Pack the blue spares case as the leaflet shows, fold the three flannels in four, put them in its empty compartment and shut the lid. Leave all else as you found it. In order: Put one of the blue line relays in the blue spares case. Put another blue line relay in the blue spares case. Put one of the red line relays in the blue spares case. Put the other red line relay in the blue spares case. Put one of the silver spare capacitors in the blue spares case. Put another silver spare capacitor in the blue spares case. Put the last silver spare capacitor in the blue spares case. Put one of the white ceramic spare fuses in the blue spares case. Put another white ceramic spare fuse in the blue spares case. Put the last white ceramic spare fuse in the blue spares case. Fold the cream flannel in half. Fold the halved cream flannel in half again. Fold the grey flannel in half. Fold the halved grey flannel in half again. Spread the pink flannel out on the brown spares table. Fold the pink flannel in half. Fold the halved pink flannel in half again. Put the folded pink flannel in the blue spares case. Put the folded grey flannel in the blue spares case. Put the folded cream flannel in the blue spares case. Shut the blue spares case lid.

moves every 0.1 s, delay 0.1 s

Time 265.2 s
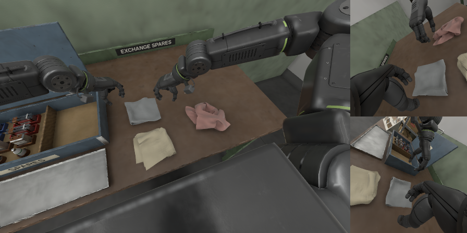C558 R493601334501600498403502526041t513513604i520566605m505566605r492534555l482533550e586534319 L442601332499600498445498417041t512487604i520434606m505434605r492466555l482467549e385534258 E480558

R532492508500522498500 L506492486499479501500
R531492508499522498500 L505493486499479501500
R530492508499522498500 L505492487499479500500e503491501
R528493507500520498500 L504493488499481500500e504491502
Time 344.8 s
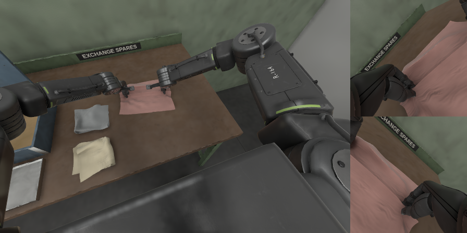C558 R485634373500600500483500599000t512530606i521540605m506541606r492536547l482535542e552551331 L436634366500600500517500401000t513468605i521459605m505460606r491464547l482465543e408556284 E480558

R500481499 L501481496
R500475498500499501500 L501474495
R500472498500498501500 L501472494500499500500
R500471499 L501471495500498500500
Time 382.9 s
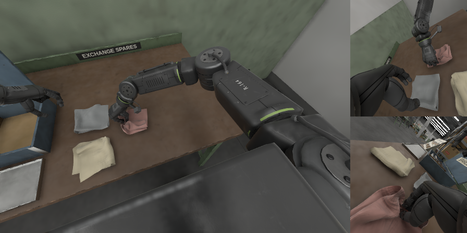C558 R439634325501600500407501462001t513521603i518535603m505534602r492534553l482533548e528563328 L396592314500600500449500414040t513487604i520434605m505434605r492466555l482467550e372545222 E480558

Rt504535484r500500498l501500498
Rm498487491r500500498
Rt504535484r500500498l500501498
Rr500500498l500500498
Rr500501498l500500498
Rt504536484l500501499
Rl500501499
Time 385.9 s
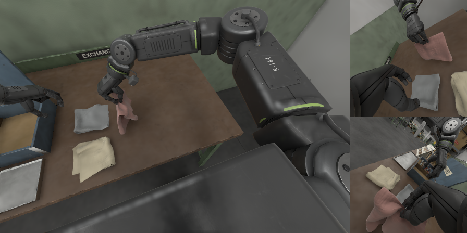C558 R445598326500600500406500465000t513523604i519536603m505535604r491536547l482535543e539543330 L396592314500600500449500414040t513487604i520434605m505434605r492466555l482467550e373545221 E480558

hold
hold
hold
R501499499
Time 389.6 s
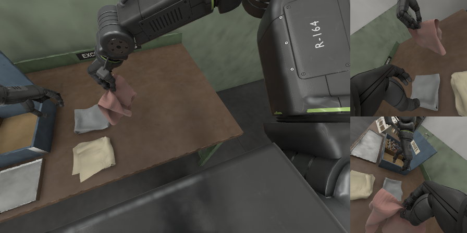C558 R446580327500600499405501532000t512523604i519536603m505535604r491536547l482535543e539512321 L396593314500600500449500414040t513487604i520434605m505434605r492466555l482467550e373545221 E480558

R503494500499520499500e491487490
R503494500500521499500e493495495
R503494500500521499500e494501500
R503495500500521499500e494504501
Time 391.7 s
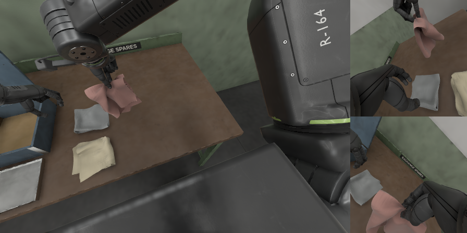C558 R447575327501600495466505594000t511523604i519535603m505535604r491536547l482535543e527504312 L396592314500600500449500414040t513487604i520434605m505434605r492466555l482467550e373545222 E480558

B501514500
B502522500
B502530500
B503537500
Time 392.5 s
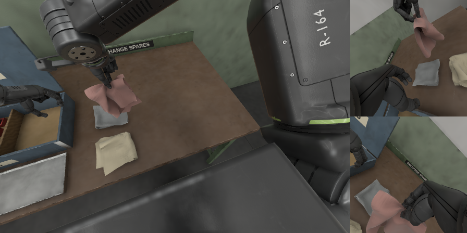C558 R447575327501600495466505594000t511523604i519535603m505535604r491536547l482535543e529504312 L396592314500600500449500414040t513487604i520434605m505434605r492466555l482467550e375545222 E480558

B505562500
B505565500
B506566500
B506566500
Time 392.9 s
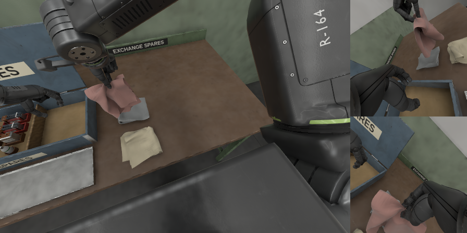C558 R447575327501600495466505594000t511523604i519535603m505535604r491536547l482535543e530504313 L396592314500600500449500414040t513487604i520434605m505434605r492466555l482467550e376545222 E480558

B506566500
B505566500
B506564500
B505560500
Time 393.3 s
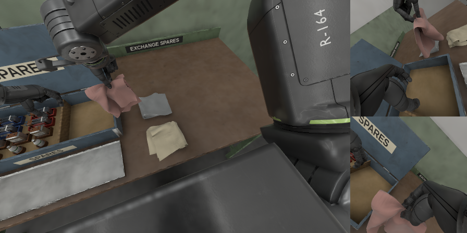C558 R447575327501600495466506594000t511523604i519535603m505535604r491536547l482535543e530504313 L396592314500600500449500414040t513487604i520434605m505434605r492466555l482467550e376545222 E480558

B505556500
B504552500
B504547499
B504540500
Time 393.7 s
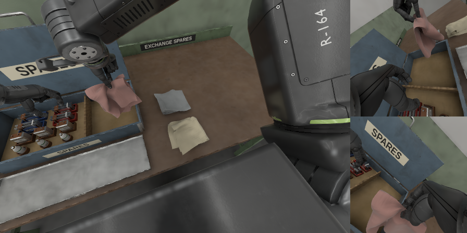C558 R448575327501600495466505594000t511523604i519535603m505535604r491536547l482535543e530504313 L397592314500600500449500414040t513487604i520434605m505434605r492466555l482467550e375545222 E480558

B503533500
B502526500
B501519500
B501511500
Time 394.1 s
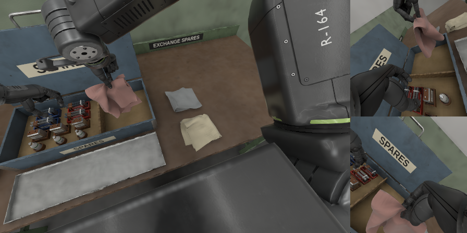C558 R448575328502600495466506594000t511523604i519535603m505535604r491536547l482535543e529504312 L397592314500600500449500414040t513487604i520434605m505434605r492466555l482467550e374545222 E480558

hold
hold
hold
hold
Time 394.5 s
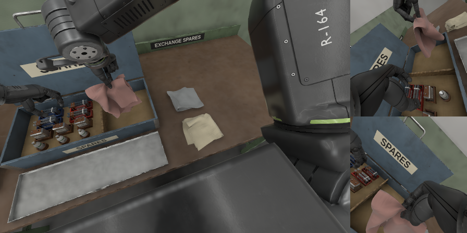C558 R448575328501600495466505594000t511523604i519535603m505535604r491536547l482535543e527504312 L397592314500600500449500414040t513487604i520434605m505434605r492466555l482467550e373545222 E480558

hold
hold
hold
hold
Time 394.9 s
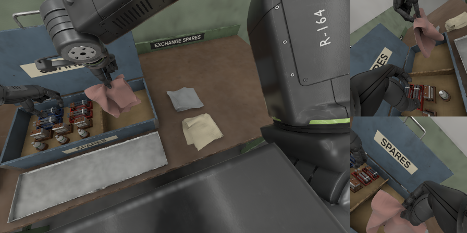C558 R447575327501600495466505594000t511523604i519535603m505535604r491536547l482535543e527504312 L396592314500600500449500414040t513487604i520434605m505434605r492466555l482467550e373545222 E480558

hold
hold
E516497
E542493
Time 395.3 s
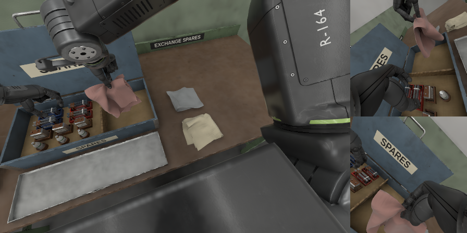C558 R447575327501600495466505594000t511523604i519535603m505535604r491536547l482535543e527504312 L396592314500600500449500414040t513487604i520434605m505434605r492466555l482467550e373545222 E480558

E568489
E578488
E564491
hold
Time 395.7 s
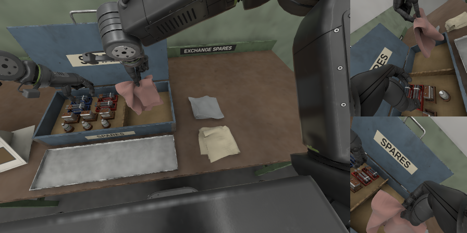C556 R476576338500600495494505600000t511523604i519535603m505535604r491536547l482535543e548504300 L423593339500600500427500432040t513487604i520434605m505434605r492466555l482467550e375546257 E497555

hold
hold
hold
hold
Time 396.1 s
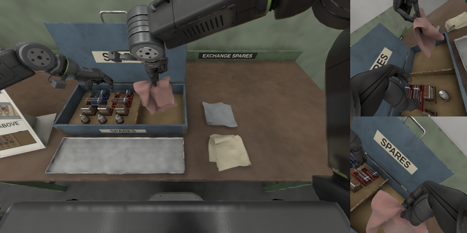C555 R483576339499600495500505600000t511523604i519535603m505535604r491536547l482535543e552505297 L430593343500600500423500436040t513487604i520434605m505434605r492466555l482467550e376546265 E500555

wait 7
R501502498
R501506498
R502511497
R502515496
R503519495
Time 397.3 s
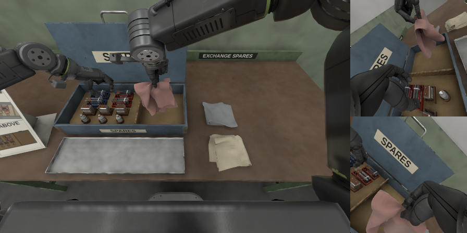C555 R483578339500600495500505600000t511523604i519535603m505535604r491536547l482535543e552505298 L430593343500600500423500436040t513487604i520434605m505434605r492466555l482467550e377546265 E500555

R503521495e498513509
R503523495e500518512
R503523495e500518512
R502523495
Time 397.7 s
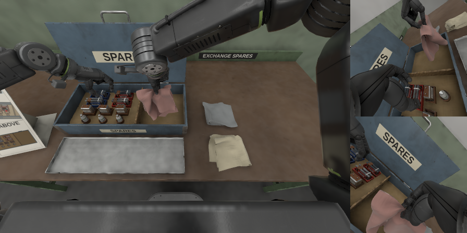C555 R483585337500600495500505600000t511523604i519535603m505535604r491536547l482535543e552510301 L430593343500600500423500436040t513487604i520434605m505434605r492466555l482467550e377546265 E500555

R502523495
R501523494
R501523494e497517509
R501523496e499523511
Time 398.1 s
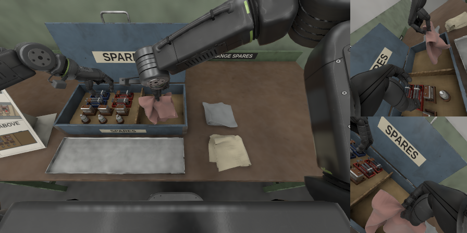C555 R484592336500600495500505600000t511523604i519535603m505535604r491536547l482535543e552513303 L430593343500600500423500436040t513487604i520434605m505434605r492466555l482467550e376546265 E500555

R501522500e499524511
R502520505500501500500
R502518511 L501499499
R501516514
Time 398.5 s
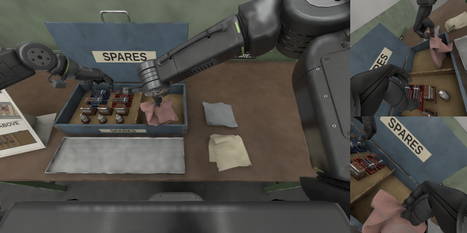C555 R484600336500600494500506600000t511523604i519535603m505535604r491536547l482535543e551519306 L430593343500600500423500436040t513487604i520434605m505434605r492466555l482467550e376546265 E500555

R501515517e499520508
R501515518e502524509
R502515518e502525509
R502515517501500500500
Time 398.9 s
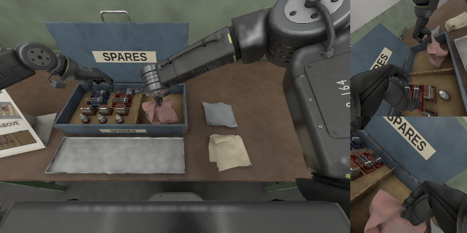C555 R484605341500600494501506600000t511523604i519535603m505535604r491536547l482535543e551525308 L430593343500600500423500436040t513487604i520434605m505434605r492466555l482467550e377546265 E500555

R501515516
R501515516e498523506
R501516516e501526506
R501517516e501525505
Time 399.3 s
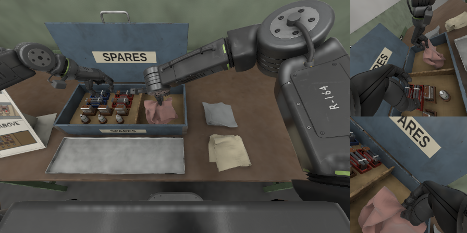C555 R484611347500600495501505600000t511523604i519535603m505535604r491536547l482535543e551532310 L430593343500600500423500436040t513487604i520434605m505434605r492466555l482467550e376546265 E500555

R501517516501500500500e496522504
R501516516
R501516515e497522503
R501516515e498526503
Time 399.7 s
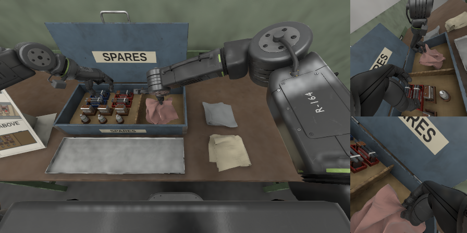C555 R484617353500600495501505600000t511523604i519535603m505535604r491536547l482535543e550541312 L430593343500600500423500436040t513487604i520434605m505434605r492466555l482467550e376546265 E500555

R502517516
R502517516501500501500
R501516516
R501516515
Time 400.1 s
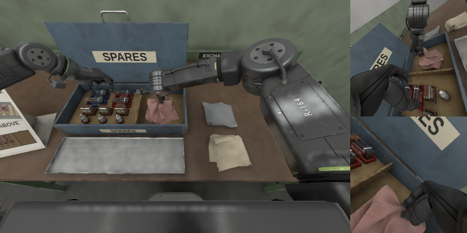C555 R484622359500600495501505600000t511523604i519535603m505535604r491536547l482535543e550548312 L430593343500600500423500436040t513487604i520434605m505434605r492466555l482467550e376546265 E500555

R501516515501500500500
R501515514
R501512512
R501510509
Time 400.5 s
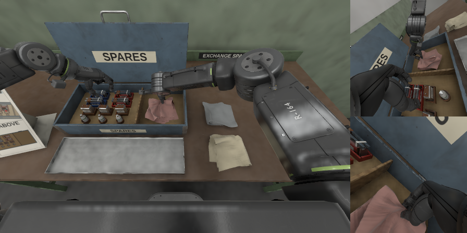C555 R484628364500600496500504600000t511523604i519535603m505535604r491536547l482535543e547553312 L430593343500600500423500436040t513487604i520434605m505434605r492466555l482467550e376546265 E500555

R501507506
R501504503
hold
hold
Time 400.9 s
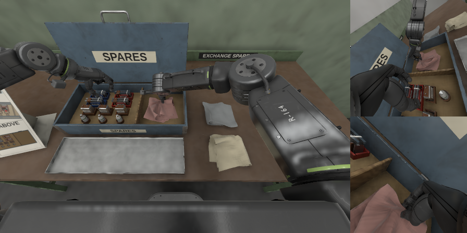C555 R484630367500600496501504600000t511523604i519535603m505535604r491536547l482535543e546555312 L430593343500600500423500436040t513487604i520434605m505434605r492466555l482467550e376546265 E500555

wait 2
R501498499501500500500t505531487i496492495m498491493r500500501
R501497499t503515496i501507501m500508499r500500503l500500501
R501496498502500500500t502496500i503524503m501523502r500498506l500499504
R501494498t501488501i501528502m501524502r500498507
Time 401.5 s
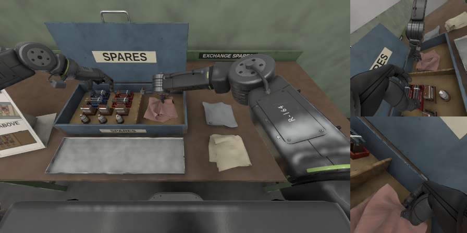C555 R484630367500600497500503600001t512524604i520538604m505538604r492536548l482535543e546554312 L430593343500600500423500436040t513487604i520434605m505434605r492466555l482467550e376546265 E500555

R501493497t500483501i500522500m500525501l501499505
R501492498501500500500t500490501i498512499m500513500r500499503
R501492498i499504500m499505500l500499502
R501491498501500500500l500500501
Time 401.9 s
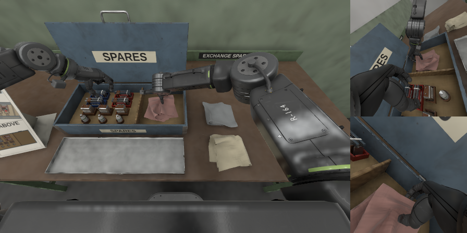C555 R484628366500600498500502600041t513512604i520566605m506567605r492534555l482533549e547553312 L430593343500600500423500436040t513487604i520434605m505434605r492466555l482467550e376546265 E500555

R501491498l500500501
R501491498501500500500t500501500
R501492498
R501493498501500500500
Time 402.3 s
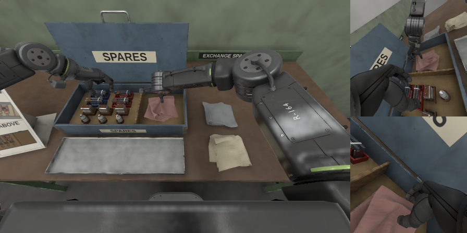C555 R484625366500600499500501600041t513512605i520566606m505566605r492533555l482533550e548551312 L430593343500600500423500436040t513487604i520434605m505434605r492466555l482467550e376546265 E500555

R501494498
hold
hold
hold
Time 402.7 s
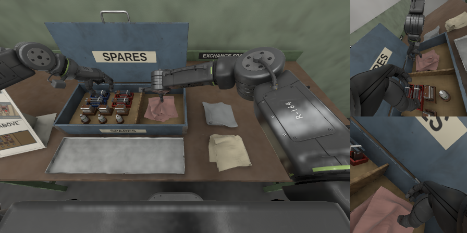C555 R484624366501600500500500600040t513513604i520566606m505566605r492533555l482533550e548550312 L430593343500600500423500436040t513487604i520434605m505434605r492466555l482467550e376546265 E500555

hold
R501491497500499501500e501493500
R501481495500498501500e504486500
R501468491500496500500e508476499
R502459488500494500500
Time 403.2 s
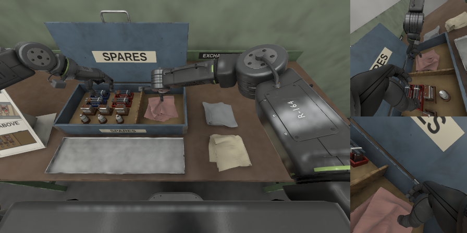C555 R484621365500600500499500600040t513513605i520566606m505566605r492533555l482533550e550546312 L430593343500600500423500436040t513487604i520434605m505434605r492466555l482467550e377546264 E500555

R508455485500492500500
R515457484500489500500
R521467485500485500500
R525478486500481500500
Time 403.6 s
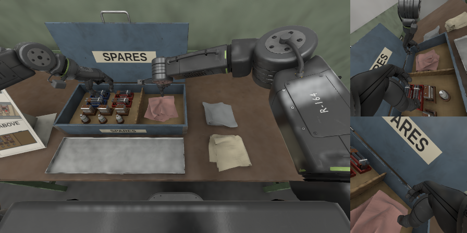C555 R487607361500600500490500599040t513513605i520566606m505566605r492533555l482533550e559537311 L430593343500600500423500436040t513487604i520434605m505434605r492466555l482467550e377546265 E500555

R529487486500479500500
R533490486500477500500e545491489
R536491485499477500500
R537491484499477500500
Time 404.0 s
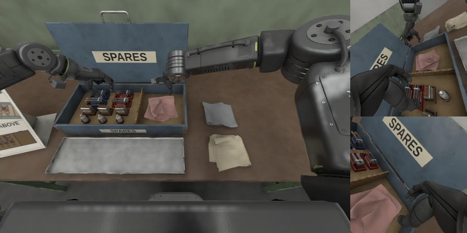C555 R496602357500600501466499594040t513513605i520566606m505566605r492533555l482533550e574534308 L430593343500600500423500436040t513487604i520434605m505434605r492466555l482467550e376546264 E500555

R537491484499477500500
R536491485500478500500
R533492487500480500500
R528493488500482500500e529497483
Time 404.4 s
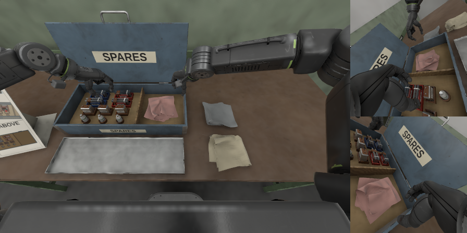C555 R506600352500600500446500584040t513513605i520566606m505566606r492533555l482533550e585533303 L430593343500600500423500436040t513487604i520434605m505434605r492466555l482467550e376546265 E500555

R522494490500486500500
R516496492500489500500
R510497495
hold
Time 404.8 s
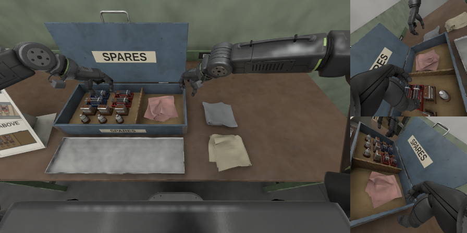C555 R514597349500600501432499573040t513513605i520566606m505566605r492533555l482533550e594532298 L430593343500600500423500436040t513487604i520434605m505434605r492466555l482467550e376546265 E500555

hold
hold
hold
R497501498500498500500t500505500i500495500m500495500
R492502497500495501500t500509499i500495499m500495499
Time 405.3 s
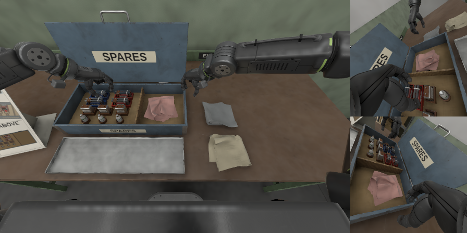C555 R515597349500600500430500571040t513513605i520566606m505566605r492533555l482533550e595532297 L430593343500600500423500436040t513487604i520434605m505434605r492466555l482467550e376546265 E500555

R485504495500491502500t500502500i500498500m500498500
R479506494501488502500t500504499i500497499m500497499
R474508493501485502500t501515497i499491499m500491498r500501498l500500499
R471509492501483503500t500504500i500498500m500498500r500501500l500499500
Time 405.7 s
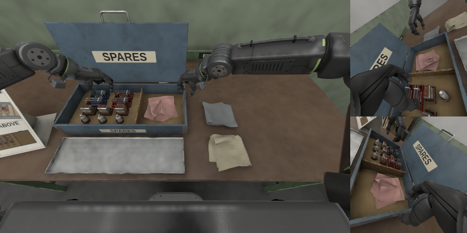C555 R510599348499600501423498564029t513519604i520561605m505561605r492533555l482533550e592534300 L430593343500600500423500436040t513487604i520434605m505434605r492466555l482467550e376546265 E500555

R469509492502482503500t500496501i500502501m500502501e482512513
R469510491502482503500r500500501l500500501e481513513
R469510492502482503500e480515513
R469510491502482504500e481518512
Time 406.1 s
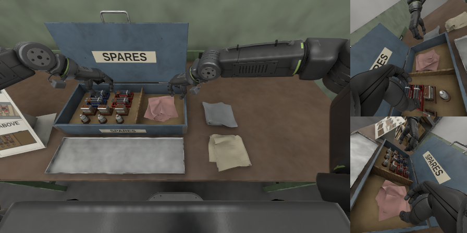C555 R501602346496600502413496549027t513520604i520560606m505560605r492534555l482532550e588537303 L430593343500600500423500436040t513487604i520434605m505434605r492466555l482467550e376546265 E500555

R470510492502481504500
R472510493502481504500
R474511493501482503500
R475514494501483503500
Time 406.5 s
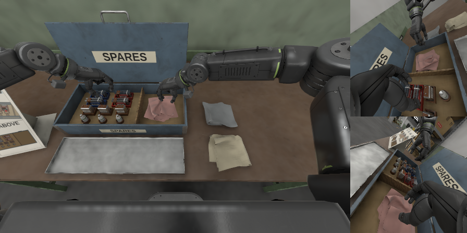C555 R489606343492600502404491527030t513518605i520561606m505561605r492534555l482533550e580546307 L430593343500600500423500436040t513487604i520434605m505434605r492466555l482467550e376546265 E500555

R476518494501486503500
R477522495501489503500
R479525495501490503500
R481526496500490503500
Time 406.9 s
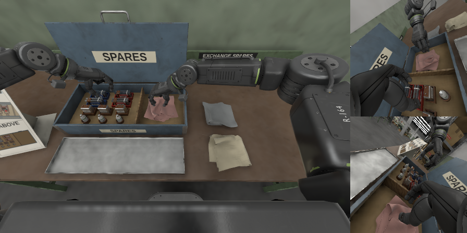C555 R482611342489599501401489512030t513518605i520561606m505561605r492534555l482533550e575552309 L430593343500600500423500436040t513487604i520434605m505434605r492466555l482467550e376546265 E500555

R485529497500491502500e481528502
R489530498500493501500
R494529498501496501500
R497526498
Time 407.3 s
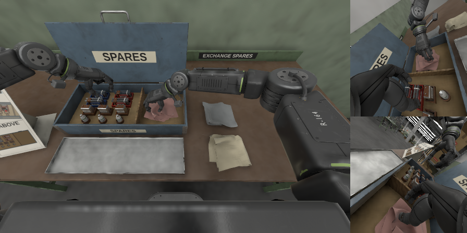C555 R476622341487599500401487501030t513518605i520561606m505561605r492534555l482533550e568564310 L430593343500600500423500436040t513487604i520434605m505434605r492466555l482467550e376546264 E500555

R500520499
R501515499
R501509499
hold
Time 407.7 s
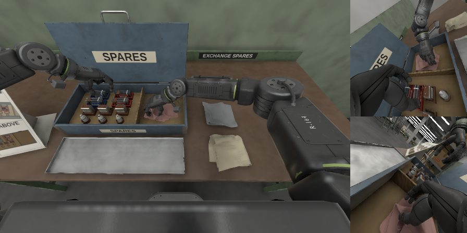C555 R475628341486599500401486500030t513518605i520561606m505561605r492534555l482533550e567567309 L430593343500600500423500436040t513487604i520434605m505434605r492466555l482467550e376546265 E500555

hold
hold
R501500499500500498500
R500501499500500496500
R500503499500500494500
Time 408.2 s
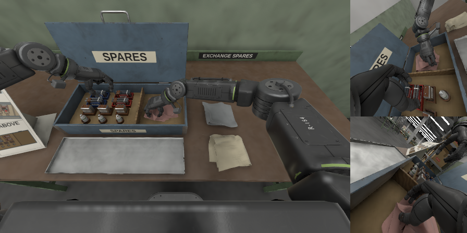C555 R475629341487599500401487500030t513518605i520561606m505561605r492534555l482533550e566567310 L430593343500600500423500436040t513487604i520434605m505434605r492466555l482467550e376546265 E500555

R500503499500500494500
hold
hold
hold
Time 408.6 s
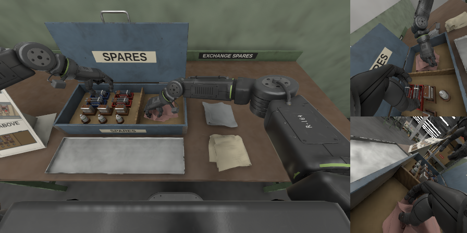C555 R475630341492600500400492501030t513518605i520561606m505561605r492534555l482533550e565566310 L430593343500600500423500436040t513487604i520434605m505434605r492466555l482467550e376546265 E500555

hold
Rt500506500i500494500m500495500
hold
Rt500506500i500494500m500495500
Rt500505500i500493500m500495500
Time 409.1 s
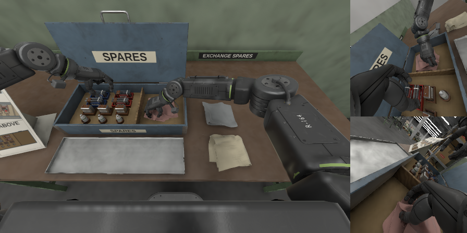C555 R475630341493600500400493500023t513522605i520557606m505557605r492534555l482533550e564566310 L430593343500600500423500436040t513487604i520434605m505434605r492466555l482467550e376546265 E500555

Ri500494500m500495500
Rt500504500i500493500m500495500
Rt500505500i500493500m500495500
Ri500493500m500495500
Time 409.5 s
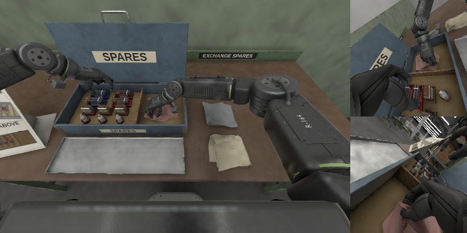C555 R475630341493600500400493500011t513527605i520550606m505552606r492534555l482533550e564566310 L430593343500600500423500436040t513487604i520434605m505434605r492466555l482467550e376546265 E500555

Rt499505500i500493499m500494500
Rt499505500i500492498m500494500
Rt500505500m500494500
Rt500507499m500493499
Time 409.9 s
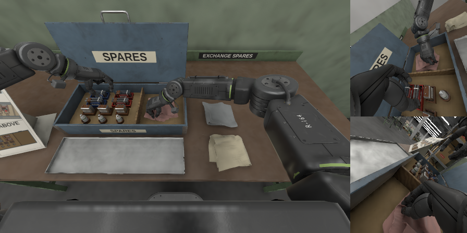C555 R475630341493600500400493500001t513530605i521542606m505546607r492534555l482533550e564566310 L430593343500600500423500436040t513487604i520434605m505434605r492466555l482467550e376546265 E500555

Rt500503499m500492499
Rt501519493i496491496m499491494r500500499l501500499
Rt503532485i493485493m498485490r500500497l501500498
Rt505541476i491481490m498481486
